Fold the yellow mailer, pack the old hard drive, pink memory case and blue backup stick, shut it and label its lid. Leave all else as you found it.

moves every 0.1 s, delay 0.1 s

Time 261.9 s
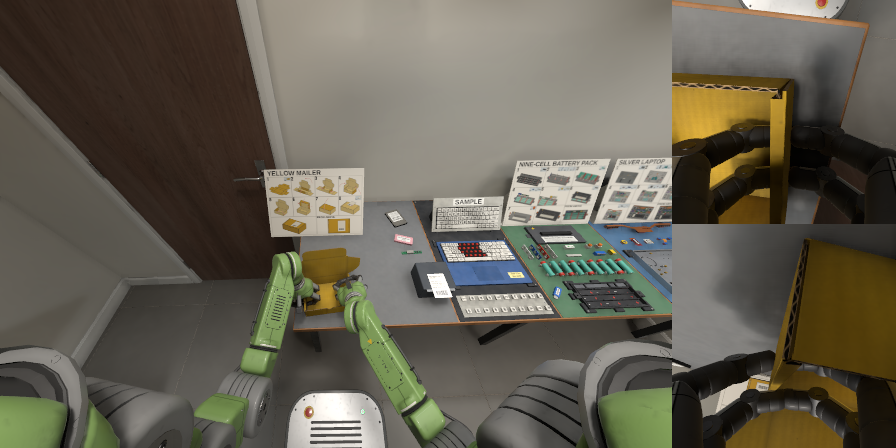C548 R511689349492568572406519472003t516488632i518508629m482505630r482495630e554641237 L473698337513599502402513485003t518511628i518492628m482492628r482511628e453641260

Ri492478485 Lt500502500i500498500m500498500r500502500
Ri492478485 Lt500503500i500498500m500498500r500503500
Ri492478485 Lt500504500i500497499m500497499r500503500
Ri492478485 Lt500502500i500497499m500497499r500501500
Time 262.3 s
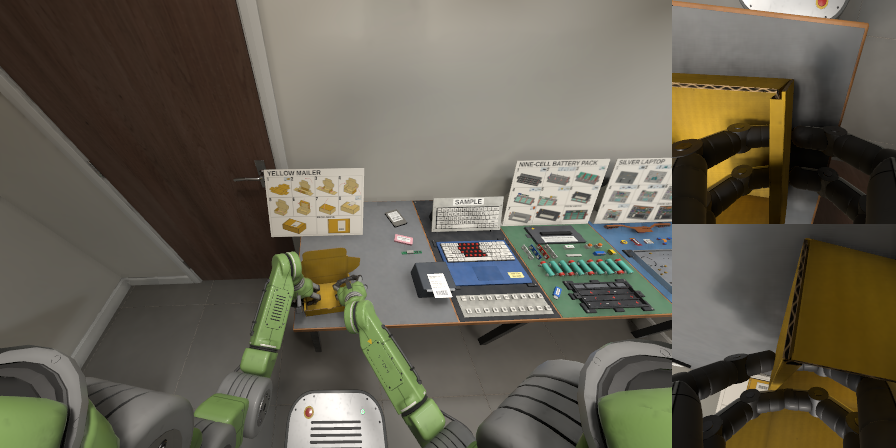C548 R511689349492568573406519472003t516488632i518508629m482505630r482495630e555641237 L473698337513599502402513485007t518513628i518490629m482489629r482513628e453641259

Ri492478485
Ri491478486 Lt500500501i500497501m500497501r500501501
Ri491478486 Lt500501502i500496502m500497502r500502502
Ri491478486 L501498501505499503500t500502502m500497502r500503502
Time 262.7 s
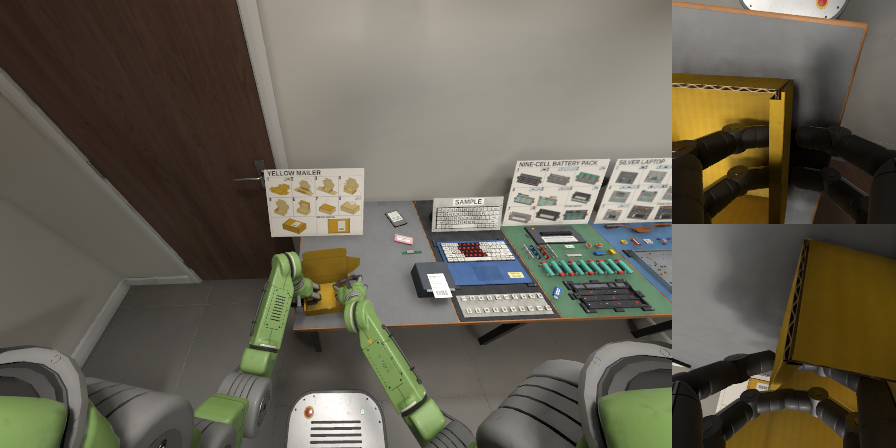C548 R511689349492568573406519472003t516488632i518508629m482505630r482495630e555641237 L473698337513599502402513485013t518515628i518487628m482486628r482514628e453641259

Ri491478485 L500495502511499507500m500497501
Rt503523475i491478485 L500493502514499510500i500498501m500498501
Ri491478485 L500493502515499510500
Ri490478485 L500493502516499508500i500499501
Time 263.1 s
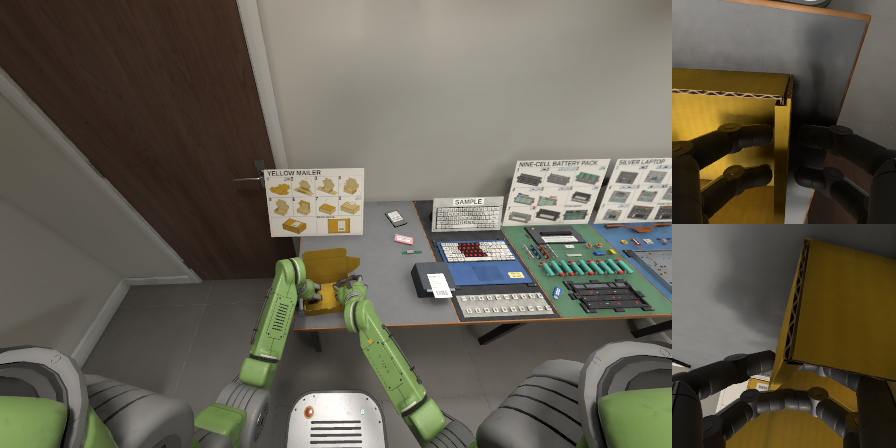C548 R511689349492568572406519472003t516488632i518508629m482505630r482495630e555641237 L473696338504599515401507485018t518517630i518484630m482483630r482517630e453642254

Ri490478486 L500493503517499506500
Ri490478486 L500492503517500505500
Ri490478486 L499492503517500504500
Ri490478486 L499492504518500503500
